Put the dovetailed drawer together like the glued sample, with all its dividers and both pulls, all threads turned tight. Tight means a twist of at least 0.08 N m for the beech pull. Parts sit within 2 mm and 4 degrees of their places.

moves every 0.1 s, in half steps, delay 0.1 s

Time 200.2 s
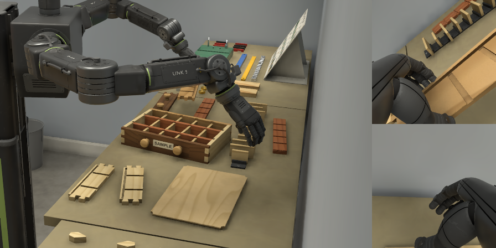C522 R547638578517592535571514431044t513511604i518567605m504568605r489568602l477570592e453598548 L513653736499600491401501514051t513493605i518429605m503429605r490429602l477434592e430595787

R508426562540530487500 L539456383468466503500
R506426560540530487500 L539456381466466503500t501454484e581478448
R506426562540528487500 L539456381466466503500e579480444
R506426562540528487500 L537458381466466503500e576478438
R506426564540528487500 L537458381466464503500
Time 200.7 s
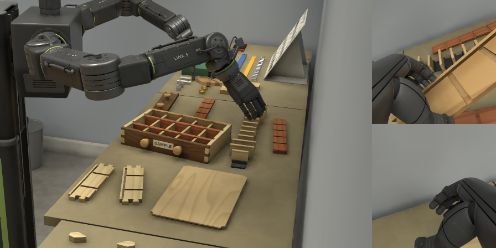C522 R550622591534577554557529423044t513511604i518567605m504568605r489568602l477570592e455595550 L522644711501595469400498491051t512493605i518429605m503429605r490429602l477434592e446591778

R506426564540530487500 L537458379466464503500
R506428564540530489500 L539458379466464503500
R506428564540530489500e523480523 L537458379466466503500e568492418
R506432560538528489500e523480523 L537458381466466503500e564494412
R506436556534524489500e521480523 L537458381466466503500e560494408
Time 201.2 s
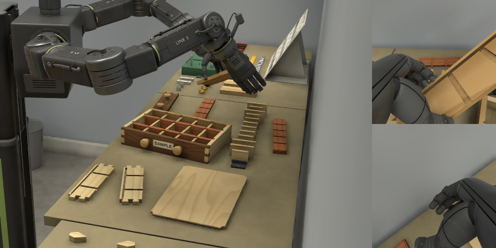C522 R552607605552557564543546423044t513511604i518567605m504568605r489568602l477570592e458592553 L531635686509586450406491467051t512493604i518429605m503429605r490429602l477434592e461588763

R503450544528520491500 L537458381466464501500e553498407
R501462532520514493500 L537458381466464501500e551498397
R498478518512508496500 L537458381466464501500e545500393
R498488510 L537456379466464503500e539504389
L535458379466466503500e533506385
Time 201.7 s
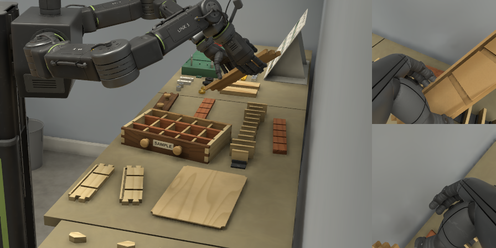C522 R553597613564542565536558427044t513511604i518567605m504568605r489568602l477570592e461589557 L540627661522573435417479449051t512493604i518429605m503429605r490429602l477434592e472587743

L535458381466466503500t504454484e527506377
L533462389468468501500e519506379
L529464401472470501500e511508386
L522472425478476501500e504506410
L515480450484482500500
